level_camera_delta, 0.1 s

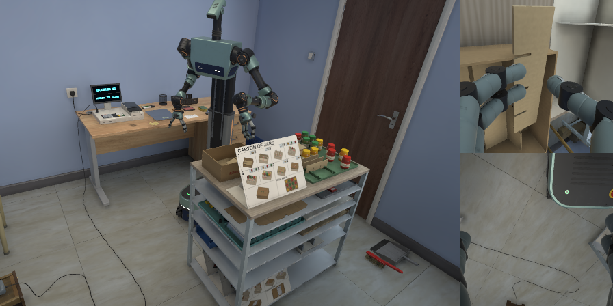R -342 949 2275, 1 100 -1, 93 -1 -38, 126, tips 0 -75 146, 12 74 147, -12 74 147. L 188 702 1653, 36 82 -45, 45 -57 -68, 20, tips 0 19 145, 12 -18 147, -12 -18 147. Base. Camera 1751, 4 45 89, 100 -9 0

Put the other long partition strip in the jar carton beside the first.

R500500500i500500500m500500500 L507508510481492490499i500500499m500500499 B500500500
